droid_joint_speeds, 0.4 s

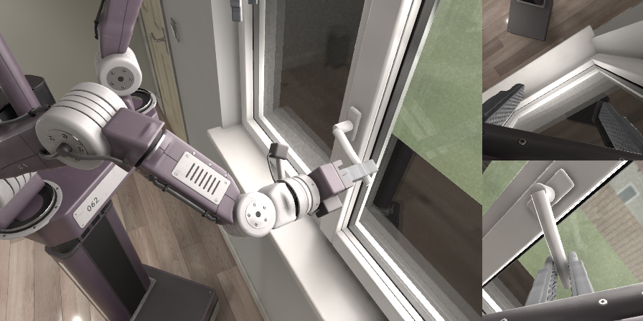R joints -6 53 76 111 49 -14, 678 53 1380, 61 77 -20, 47 -15 87, 18. L joints 42 17 60 0 103 -42, 317 418 1512, 0 0 -100, 0 100 0, 110. Torso joints 951. Camera 624 -421 1831, -27 66 -70, 94 34 -3

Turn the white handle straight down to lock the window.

[-0.03, 0.14, 0.04, 0.14, 0.21, 0.45, 1.00, 0.02, 0.01, -0.01, 0.00, 0.00, -0.02, 0.00, 0.000]
